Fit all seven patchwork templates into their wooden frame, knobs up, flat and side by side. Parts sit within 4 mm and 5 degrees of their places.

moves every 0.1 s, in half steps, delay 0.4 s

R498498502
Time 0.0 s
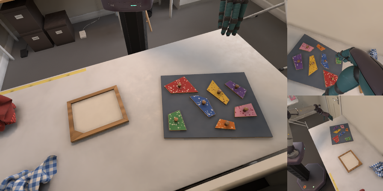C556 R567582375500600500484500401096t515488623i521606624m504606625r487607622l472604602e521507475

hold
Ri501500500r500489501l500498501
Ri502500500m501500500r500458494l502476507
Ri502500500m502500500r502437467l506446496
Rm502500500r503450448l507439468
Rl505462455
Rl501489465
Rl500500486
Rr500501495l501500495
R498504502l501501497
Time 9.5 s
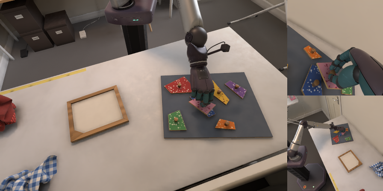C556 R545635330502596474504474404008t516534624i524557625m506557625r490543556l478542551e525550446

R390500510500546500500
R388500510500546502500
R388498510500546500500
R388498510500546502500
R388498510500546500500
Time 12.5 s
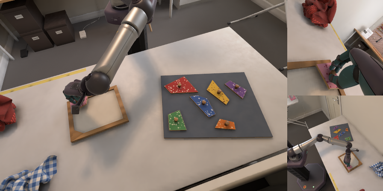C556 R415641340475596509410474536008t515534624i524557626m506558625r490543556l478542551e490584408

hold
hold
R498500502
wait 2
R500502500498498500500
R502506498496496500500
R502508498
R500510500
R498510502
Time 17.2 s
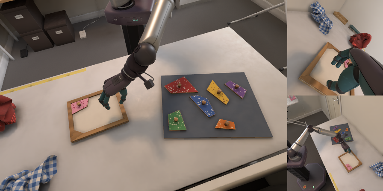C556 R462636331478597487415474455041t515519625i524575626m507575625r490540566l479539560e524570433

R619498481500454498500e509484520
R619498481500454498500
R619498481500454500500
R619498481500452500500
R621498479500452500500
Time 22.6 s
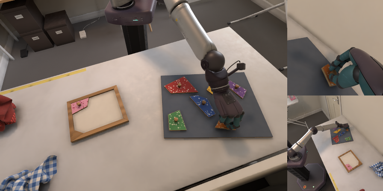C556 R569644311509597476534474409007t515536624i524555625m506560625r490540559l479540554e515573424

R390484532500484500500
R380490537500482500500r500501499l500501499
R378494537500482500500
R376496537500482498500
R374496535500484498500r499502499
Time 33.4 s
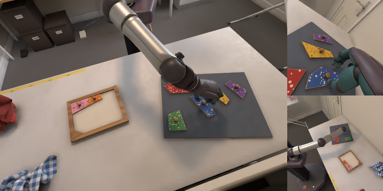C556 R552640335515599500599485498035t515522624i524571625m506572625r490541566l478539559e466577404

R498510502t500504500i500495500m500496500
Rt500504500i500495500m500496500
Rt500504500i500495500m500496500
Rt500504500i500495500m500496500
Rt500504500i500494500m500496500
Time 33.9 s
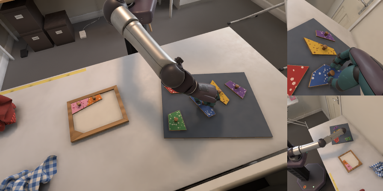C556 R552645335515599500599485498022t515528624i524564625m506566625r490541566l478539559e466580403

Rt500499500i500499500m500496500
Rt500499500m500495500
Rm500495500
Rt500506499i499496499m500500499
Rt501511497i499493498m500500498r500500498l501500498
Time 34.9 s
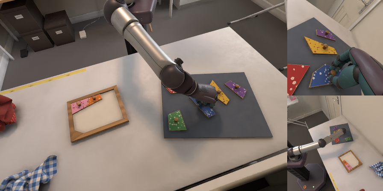C556 R552646335515599499599485498009t515533625i524556626m506557625r490541565l478539559e466580403

R468458500500534500500t501508498r500500497l500501498e447442511
R456462498500542498500
R440472497500546498500r500501497l501501498
R428482494500546500500l500501498
R422490494500546500500t502509497i498494497r500501498
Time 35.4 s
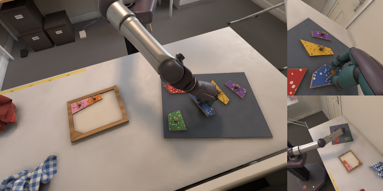C556 R550641335515599498598485488008t515534624i524556626m506557625r490540561l479539555e462574404

R421496492500546500500t502510497i498493497m500496498l500501498
R419498492500546500500t502511497r500501499
R419498492500546500500
R419498492500546500500t501507498i499494498m500498499r500501499
R422498494500546500500t501508498m499497499r500501499
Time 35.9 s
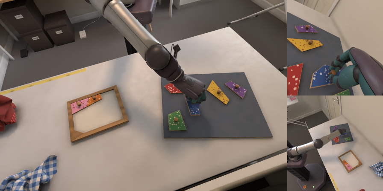C556 R537636334514599493588485456008t515534624i524556626m506557625r490541557l478541552e449558409

R421498492500546502500
R421496492500546502500t502509497
R421496490498546502500t502510497i498493498m500496498
R419496492498546500500t502511497
R419498492500546500500t502509497
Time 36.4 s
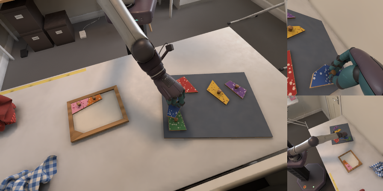C556 R519636331511599489566484427008t515534624i524556626m506557625r490542556l478542551e448543416

R419498492500548502500t502510497i498492497
R421498490500548502500t502509497
R423496490498546502500t502511497
R421496490500546502500
R419498492500546502500
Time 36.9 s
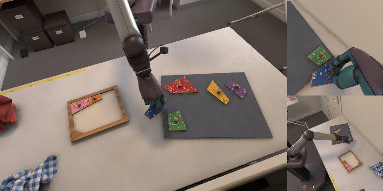C556 R501636329507599486536484408007t515534624i524556626m506557625r490543556l478542551e460532423

R421498492500548502500
R421498492500548502500
R423498490500546502500
R421500492500546502500
R421500492500546502500
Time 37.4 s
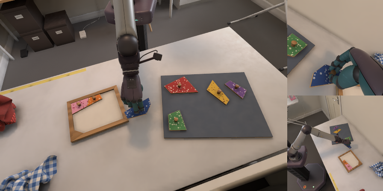C556 R483636326501599485500485401007t515534624i524555626m506557625r490543556l478542551e478530428

R421498490500546502500
R421498490500546500500
R421498490500546500500
R423498492500546502500t501509497m500498499
R421498492500548502500t501507498i498493497
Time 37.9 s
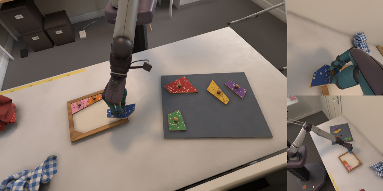C556 R465636324495599486465485408007t515534624i524555626m506557625r490543556l478542551e494538428

R421498490498548502500
R419500490498546502500i498494498
R421500490500546500500
R421500492500546500500
R427502492500546500500
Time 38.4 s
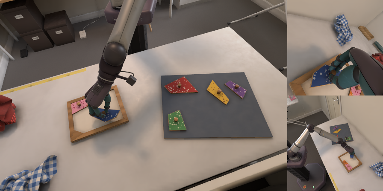C556 R447636322490599489434485426007t515534624i524555626m506557625r490543556l478542551e502551423

R436508494500546502500
R448512495500542500500
R458516496500538500500
R468518498500530500500
R478522499500524500500
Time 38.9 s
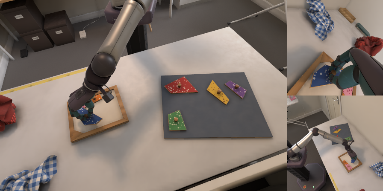C556 R430636319486599493412485455007t515534624i524556626m506557625r490543556l478542551e498565415

R488520501500518500500
R494516500500512500500
hold
R498504502
hold
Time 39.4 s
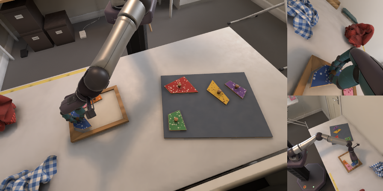C556 R421640318485599497403484481007t515534624i524556626m506557625r490543556l478542551e488576408

hold
hold
R500500504494502502500i499493497m500499499l500500501
R500502506490502505500
R502502506486502507500
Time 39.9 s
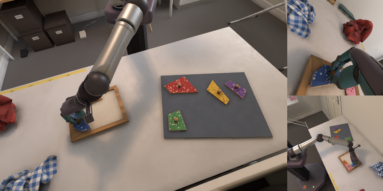C556 R420642318484599498402484487007t515534624i524556626m506557625r490543556l478542551e486579407

R500504506486502507500
R500506506
R498508504496500502500
R498508502
R498508502
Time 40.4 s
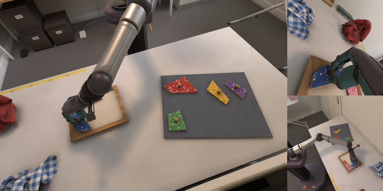C556 R420643318481598493403481489007t515534624i524555625m506557624r490543556l478542551e489579408

R496504500
R494502498
R492500498
R494502500
hold
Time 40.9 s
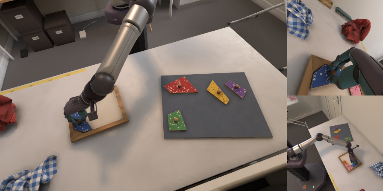C556 R420645318480597490403479489007t515534624i524555625m506557624r490543556l478542551e492581409

R498502502
hold
hold
R498500502
hold
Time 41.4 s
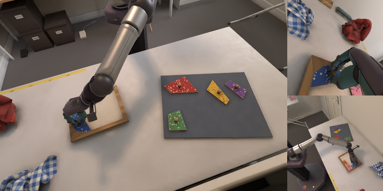C556 R419646318480597490403479489007t515534624i524555625m506557624r490543556l478542551e491582408

hold
hold
hold
R498500502
hold
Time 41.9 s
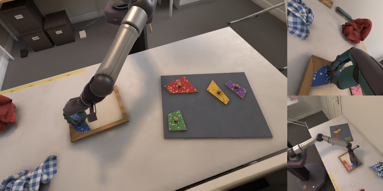C556 R419646318480597490403479489007t515534624i524555625m506557624r490543556l478542551e491582408

hold
R498498502t501504499i499497499m500499500
Rt500499500i500499500m500499500
R498496502t500498500i500502500m500502500
Rt500496500i500504500m500504500
Rt500495500i501510500m500507500r500499502l500499501
Rt501495500i500508500m500505501r500497503l501497503
Rr500498506l500499503
Rt500493500i499506500m500506500r500499504l501499505
R498488502500498500500t500487500i499510500m500511500r500500503
R498478502500496500500t500486500r500500502l501499504
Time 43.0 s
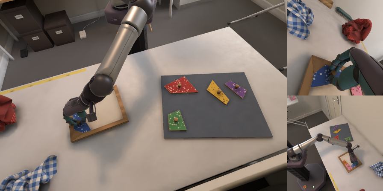C556 R419646318480597490403479489016t514530624i524560626m506562624r490542556l478542552e490582408

R498464502500492498500t500493500r500500502l500500502
R502458504500488498500t500501500r500500502l500500502
R520456507502482498500r500500502
R545464512502480498500r500500502
R577476518502478496500e560466535
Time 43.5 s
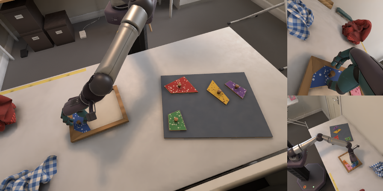C556 R419644318480597490403479488041t515517624i524573626m506574625r490540562l479539558e491581409

R605486524502478496500t500501500e575470546
R622494527502476498500
R628496529504476498500
R626498529504478498500
R626498529504478498500
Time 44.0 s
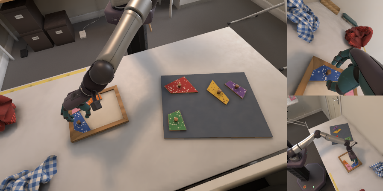C556 R426636319483598489405481476042t515518624i523575625m506575625r490540566l479539560e498571413

R628498529504478498500
R628500529504478496500
R628498529504478496500
R628498529504476498500
R628498529504476498500
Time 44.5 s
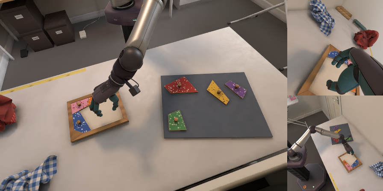C556 R455636325487598488411483458042t515518624i523575625m506575625r490540566l479539560e515565426

R628498527504476498500
R628498527504478498500e535500548
R628498527504478498500e533504546
R628500529504478498500
R626498529504478498500
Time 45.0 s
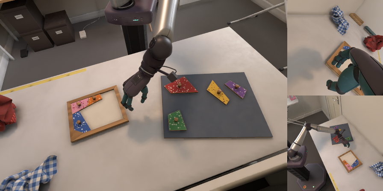C556 R485636331491599489420486442042t515518624i523575625m506575625r490540566l479539560e525561438

R626498527504476498500
R626498527504476498500
R628498529504476498500
R630498529504478498500
R630498529504478500500
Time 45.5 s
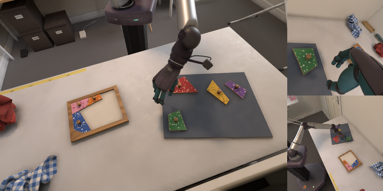C556 R515636337494599491431489429042t515518624i523575625m506575625r490540566l479539560e532561449

R626498527502478500500
R614500526502478500500
R599500523502482498500
R581502518504486498500
R565508516504488498500
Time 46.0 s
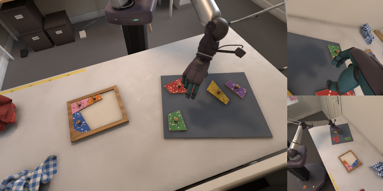C556 R544636343497600493445492417042t515518624i523575625m506575625r490540566l479539560e536563454

R547510511502490500500
R532510508
R518508507
hold
R500498504500498498500
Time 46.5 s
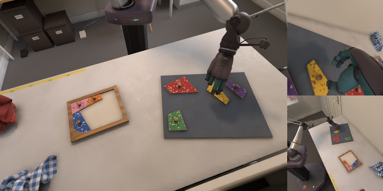C556 R566637348498600495456494410042t515518624i523575625m506575625r490540566l479539560e537567454

hold
R498496502
R498498502t500504500i500495500m500495500
R498504500e504516498
R498512500t500504500i500495500m500495500e504520498
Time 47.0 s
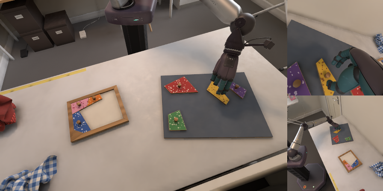C556 R571639349498600495459495409042t515518624i523575625m506575625r490540566l479539560e537570453

R500520502t500504500i500495500m500495500
R500524502i500495500m500495500
R498524502t500504500i500495500m500495500
R498522502t500504500i500494500m500495500
R498516502t500504500i500495500m500495500
